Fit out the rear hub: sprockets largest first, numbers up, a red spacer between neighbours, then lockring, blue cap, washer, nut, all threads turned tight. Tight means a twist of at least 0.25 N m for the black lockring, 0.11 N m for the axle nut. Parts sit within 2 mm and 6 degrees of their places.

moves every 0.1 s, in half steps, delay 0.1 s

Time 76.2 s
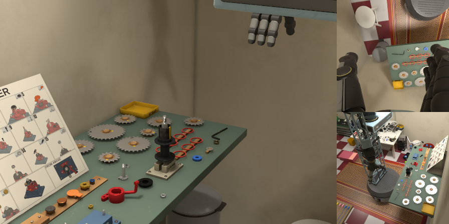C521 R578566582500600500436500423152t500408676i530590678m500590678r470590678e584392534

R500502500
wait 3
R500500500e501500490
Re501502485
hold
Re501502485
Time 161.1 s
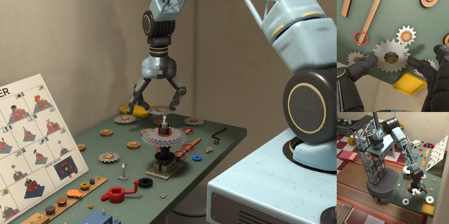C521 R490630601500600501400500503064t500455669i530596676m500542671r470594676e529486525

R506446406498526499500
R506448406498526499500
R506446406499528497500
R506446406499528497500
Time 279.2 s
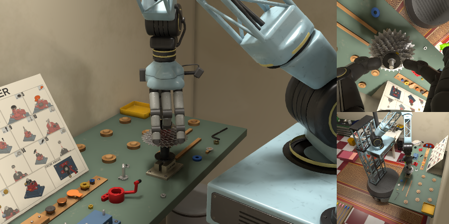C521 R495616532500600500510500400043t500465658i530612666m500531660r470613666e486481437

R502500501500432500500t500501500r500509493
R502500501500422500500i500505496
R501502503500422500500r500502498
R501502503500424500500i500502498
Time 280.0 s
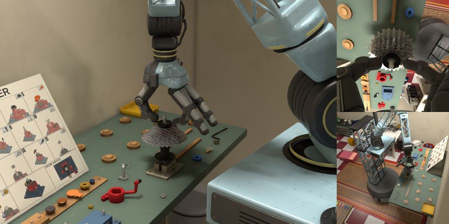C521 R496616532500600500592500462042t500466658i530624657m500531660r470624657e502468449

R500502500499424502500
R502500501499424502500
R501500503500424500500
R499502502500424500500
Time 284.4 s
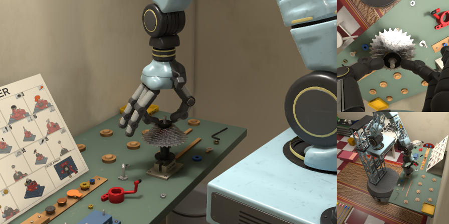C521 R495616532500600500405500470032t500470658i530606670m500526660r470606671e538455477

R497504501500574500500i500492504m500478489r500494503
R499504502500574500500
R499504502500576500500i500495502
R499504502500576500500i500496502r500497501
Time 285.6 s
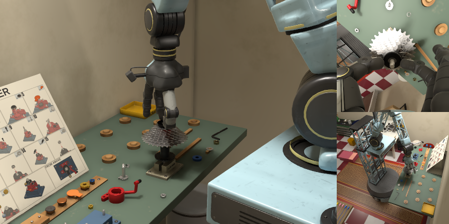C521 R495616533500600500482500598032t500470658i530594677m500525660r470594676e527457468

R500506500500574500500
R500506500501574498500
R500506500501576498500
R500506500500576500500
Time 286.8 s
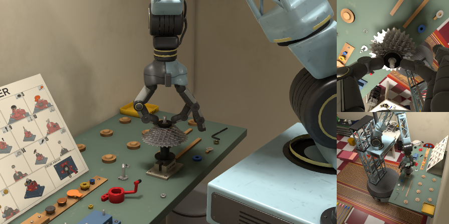C521 R495616533499600500600501505032t500470658i530594677m500525660r470594676e510463454

R501506498500574500500
R503506499500574500500
R501508498498576499500
R501508498499576497500e450534467
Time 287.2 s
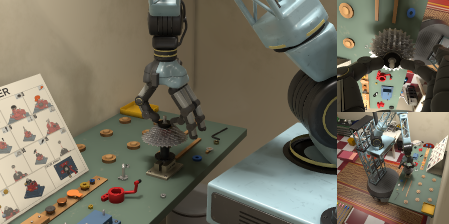C521 R495616532499600500587501451032t500470658i530594677m500525660r470594676e502467449

R501508498499576497500e451538465
R501508498501574498500t500508496m500487494e454538469
R503508499500574500500t500501499m500497499
R503508499498564499500t500499500m500501500
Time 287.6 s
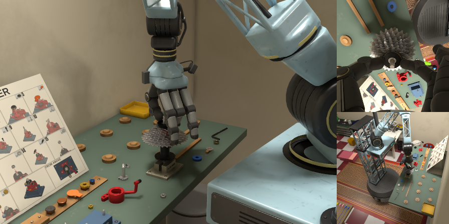C521 R495616532500600501547501412032t500470658i530594677m500525660r470594676e493475442

R503506499499534497500
R503506499499510497500t500499500m500502500
R501506498500500500500t500498500m500502501
Rt500495500i500502499m500505500r500502499
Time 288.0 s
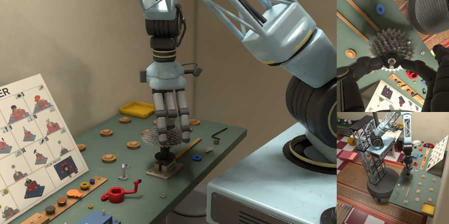C521 R495616532500600500525500403035t500469658i530594677m500526660r470594676e488479439

Rt500495501i500515492m500505500r500514493
Rt500496500i500520489r500517491
R502502501500498500500t500500499i500522486r500520488
R502500501500474500500t500502500i500516489r500514490
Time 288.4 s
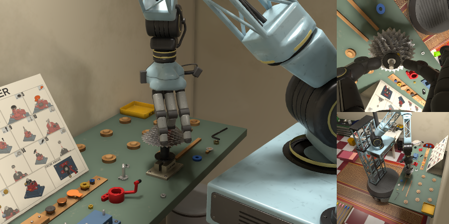C521 R495617532500600500526500403044t500464658i530610668m500531660r470608669e488479439

R502500501500442500500t500502500i500511492r500511492
R501500503500426500500i500506495r500508494
R500502500500422500500
R500502500500422500500i500502498r500503497
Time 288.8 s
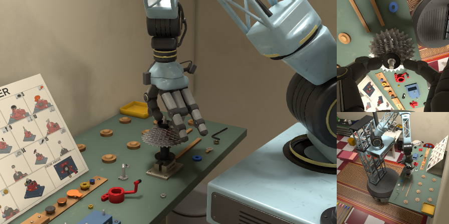C521 R495616532500600500564500423042t500466658i530623659m500531660r470622659e494474443

R502502501500422500500
R501502503500424500500
R499502502500424500500r500501499e536478524
R499500502500422500500
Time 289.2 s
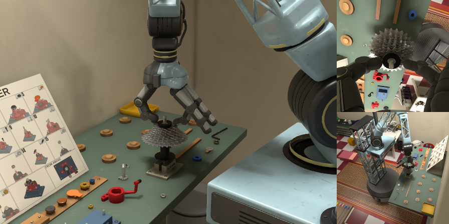C521 R496617532500600500596500471042t500466658i530623659m500531660r470624657e503467450

R500500500500422500500
R499502502499424502500
R500502500499424502500
R499502502500424500500
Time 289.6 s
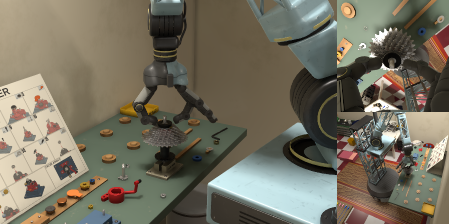C521 R495616533500600500596500529042t500466658i530623659m500531660r470624657e511463455

R500500500500424500500
R499502502500422500500
R499502502500422500500
R500502500500424500500
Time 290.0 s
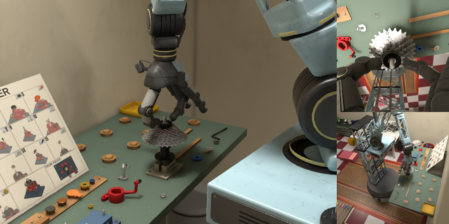C521 R495616533500600500564500577042t500466658i530623659m500531660r470624657e518460461

R498502499500424500500
R499502502500424500500e522492514
R499502502500424500500
R500500500500424500500
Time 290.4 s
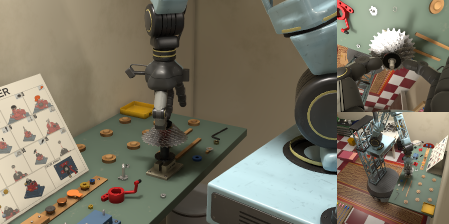C521 R495617533500600500511500599042t500466658i530623659m500531660r470624657e523458465

R500500500500422500500
R500502500500422500500
R498504499500424500500
R498502499500424500500
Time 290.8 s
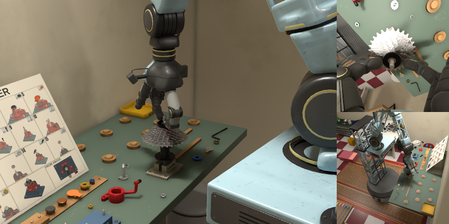C521 R495616533500600500454500589042t500466658i530623659m500531660r470624657e528457469

R500500500498422499500
R500502500498422499500
R500502500500424500500
R501502498500424500500
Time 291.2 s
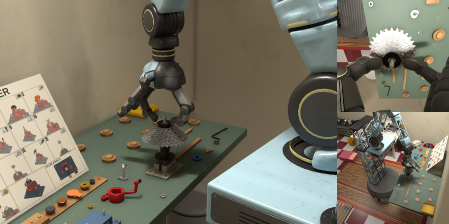C521 R495616533500600500413500549042t500466658i530623659m500531660r470624657e532456472

R501502498500424500500
R500502500500424500500e514496507
R500502500500422500500
R499502497500422500500
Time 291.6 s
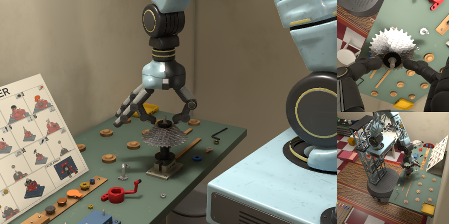C521 R495616533500600500400500493042t500466658i530623659m500531660r470624657e535455475

R500502500500424500500
R500502500500424500500
R500502500500422500500
R502502501500422500500
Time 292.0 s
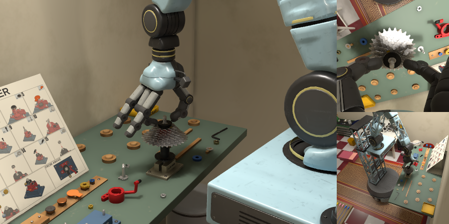C521 R495616532500600500421500439042t500466658i530623659m500531660r470624657e539455478

R502502501500424500500t500502500i500502498m500499500
R502502501500424500500t500506500m500495500
R501502498498426499500
R501502498498450499500t500505500m500495500
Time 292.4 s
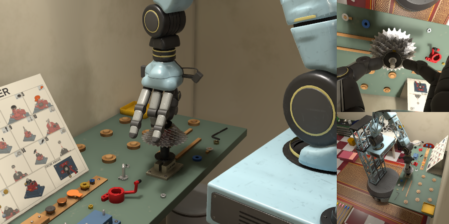C521 R495616532500600500468500405037t500469658i530622659m500529660r470624657e542455481

R500504500500480500500t500499500m500495500
Rm500495500
Rt500502499i500502498m500494498r500499501
R499502502500504500500t500508496i500499501m500488494r500497503
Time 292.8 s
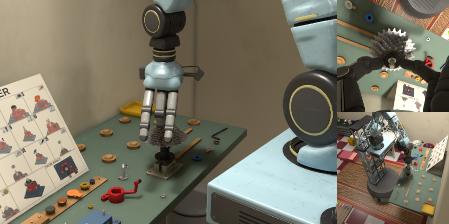C521 R495616532500600500483500401033t500469658i530622660m500525660r470624657e544455482

R499502502500528500500t500513494i500495504m500481490r500494505
R499502502500558500500i500492506r500492506
R499502502500574500500t500514494i500491507m500479489r500492506e481498481
R499502502500578500500i500492506r500492506
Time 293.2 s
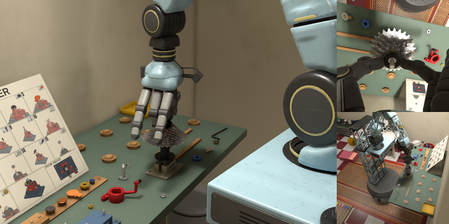C521 R495617532500600500456500410032t500470658i530615665m500525660r470617662e543455481

R499502502500578500500i500492505m500478489r500492505
R499504502500578500500i500496503r500492505
R499504502500578500500i500497502r500492505
R499504502500578500500i500496502r500493504
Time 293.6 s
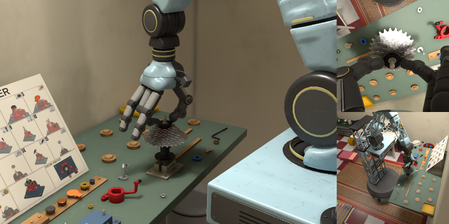C521 R495616532500600500414500449032t500470658i530608670m500525661r470608669e538455478

R499504502500578500500i500499500r500493504
R499504502502576501500i500499501r500493504
R499504502502576501500i500496502
R499504502499578502500i500496502r500494503
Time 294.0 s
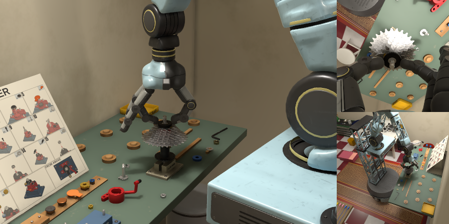C521 R495616532500600500400500505032t500470658i530607671m500525661r470600674e535455475

R499504502499578502500i500502499
R499504502500578500500
R499504502500578500500e478504479
R499504502500576500500
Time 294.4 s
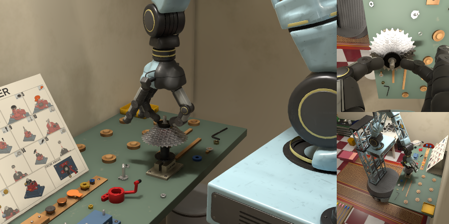C521 R495616533500600500420500560032t500470659i530604673m500525661r470595676e532456473

R500504500500576500500
R500504500500578500500
R502504501500578500500
R502504501500578500500
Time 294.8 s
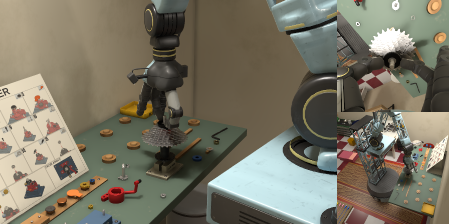C521 R495616533500600499466501594032t500470659i530606672m500525661r470595676e528457469

R500504500500578500500
R500506500501576498500
R500506500501576498500
R500506500500578500500e473508475
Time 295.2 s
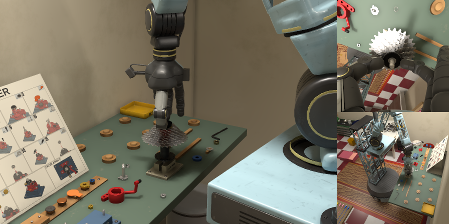C521 R495616533500600499523501597032t500470659i530606672m500525661r470595676e523458466

R500506500500578500500
R500506500501578498500
R500506500501576498500
R501506498500576500500
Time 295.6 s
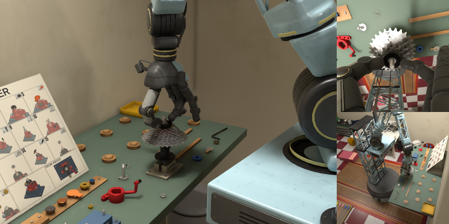C521 R495616533500600500573500568032t500470659i530606672m500525661r470595676e517460461

R501506498500578500500
R501506498501578498500
R501506498501578498500e458520468
R501506498500578500500
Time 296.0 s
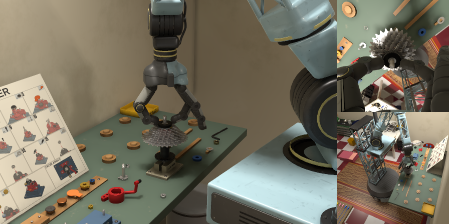C521 R495616533500600500599500516032t500470659i530606672m500525661r470595676e511463456

R501506498500576500500
R501506498499576497500
R501506498499578497500
R501506498498578499500
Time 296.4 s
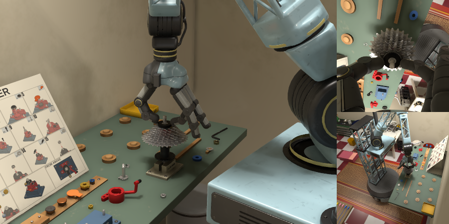C521 R495616532500600500591500459032t500470659i530606672m500525661r470595676e503467450

R501506498500578500500
R501508498501578498500t500512495m500481491
R501508498499578497500t500505498i500501500m500492497e450542467
R501508498498574499500t500499500m500500501e452542472
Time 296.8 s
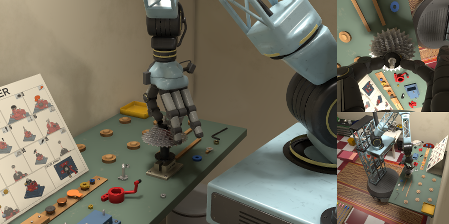C521 R495616532500600501553501415032t500470659i530606672m500525661r470595676e494473443

R503508499498550499500m500501500
R503506499500520500500t500499500i500500501
R502506501t500499500i500500501m500502500
Rt500497500i500499501m500504500
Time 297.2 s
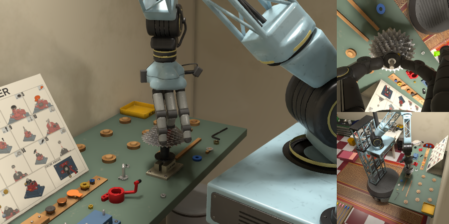C521 R495616532499600500526500403033t500469658i530607671m500526660r470595676e488479439

Rt500494500i500504497m500508500r500507497
Ri500512492m500506500r500516492
Rt500498500i500514489m500503500r500517491
R500502500500488500500t500501500r500516489
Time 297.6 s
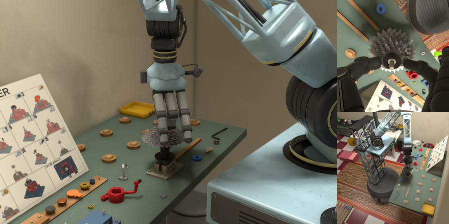C521 R495617532500600500526500403045t500464658i530613667m500532661r470606671e488479440

R500500500500458500500i500509493r500514490
R502500501500432500500i500506495r500511491
R502502501500424500500r500507494
R500502500500422500500
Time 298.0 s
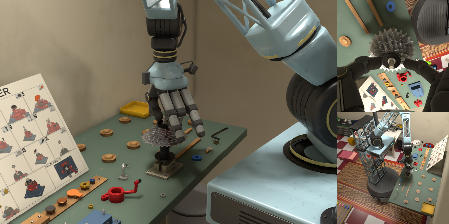C521 R495617532500600500558500419044t500466658i530623658m500532661r470621660e492475442

R500500500500422500500i500501499r500503497
R501500503500424500500
R501502503500424500500r500503497
R499502502500422500500r500503497
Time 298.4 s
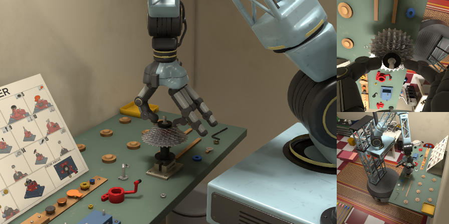C521 R496617532500600500593500464043t500466658i530624657m500532661r470619662e501468449

R499502502500422500500r500503497
R500502500500424500500r500506495
R500502500500424500500e533482520
R499500502499424502500r500505496
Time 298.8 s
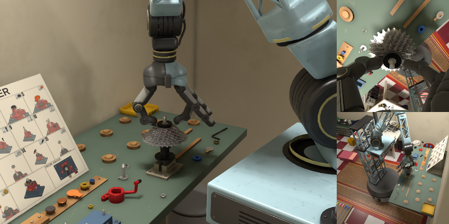C521 R495617533500600500598500522043t500466658i530625657m500532661r470620661e509463455

R499500502499424502500r500503497
R501502503500422500500
R500502500500422500500
R498502499500424500500
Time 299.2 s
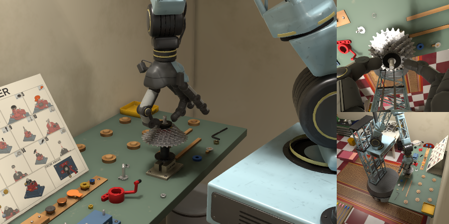C521 R495617533500600500569500572043t500466658i530625657m500532661r470624657e516460460

R500502500500424500500
R499502502500422500500
R499502502500422500500
R500502500500424500500
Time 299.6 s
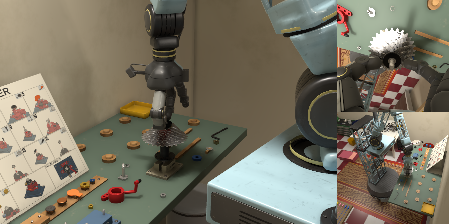C521 R495617533500600500518500598043t500466658i530625657m500532661r470625657e522458465

R500500500499424502500e521494512
R498500499499424502500
R498502499500424500500
R500502500500422500500
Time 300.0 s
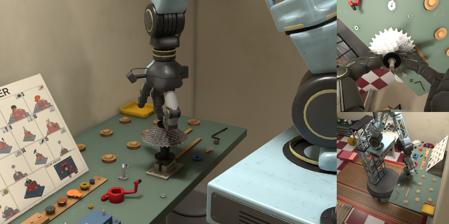C521 R495617533500600500461500592043t500466658i530625657m500532661r470625657e526457468

R500502500500422500500
R500502500500424500500
R500502500500424500500
R500502500500424500500
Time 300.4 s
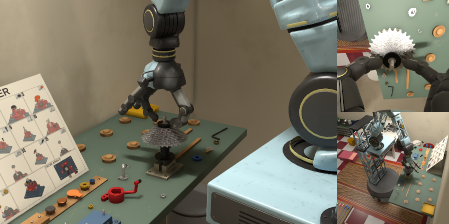C521 R495617533500600500417500555043t500466658i530625657m500532661r470625657e531456472

R500502500500424500500
R501502498500422500500
R501502498500422500500
R500502500500424500500
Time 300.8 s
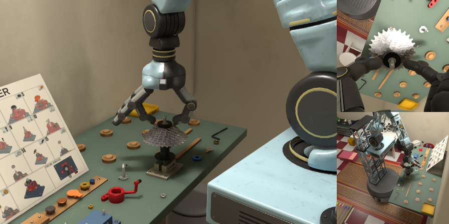C521 R495617532500600500400500500043t500466658i530625657m500532661r470625657e535455475

R500502500500424500500
R500502500500424500500
R500502500500424500500
R500502500500422500500
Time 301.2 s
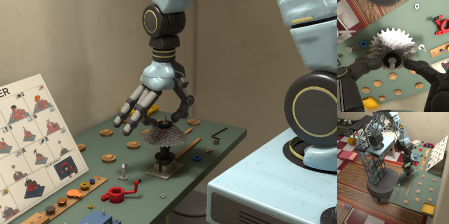C521 R495617532500600500416500445043t500466658i530625657m500532661r470625657e538455478

R500502500500422500500
R503502499500424500500t500504500m500497500
R503502499500424500500t500506500m500494500e511500504
R500502500500436500500t500506500
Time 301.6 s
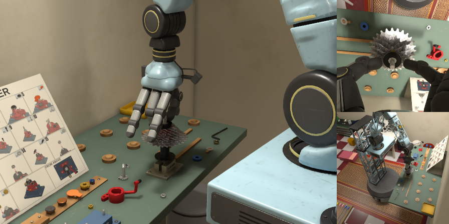C521 R495617532500600500461500408040t500467658i530625657m500531660r470625657e542455481

R498502499500464500500m500494500
Rt500499500m500494500
Rt500498499m500498499
Rt500502498i500498502m500495497r500498502
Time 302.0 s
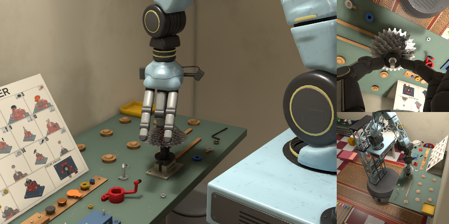C521 R495617532500600500483500401032t500470659i530625657m500525661r470625657e543455482

R499504502500514500500i500495504r500495504
R499502502500542500500t500504499i500494505m500494498r500494505
R500502500500568500500t500504499i500494505m500492498r500494505
R500502500500578500500i500494505m500491497r500494505
